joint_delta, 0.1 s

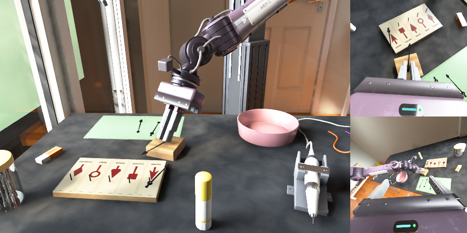R joints 35 34 -45 100 -59 10 -116, 442 58 360, -5 92 -40, 90 -13 -42, 110. L joints -8 24 -3 78 -9 -37 -143, 491 389 42, 53 16 -84, 28 -96 0, 9. Torso joints 900. Camera 738 898 341, -44 -80 -40, -87 49 -4

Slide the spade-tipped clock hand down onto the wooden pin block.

L502500498495502504499498
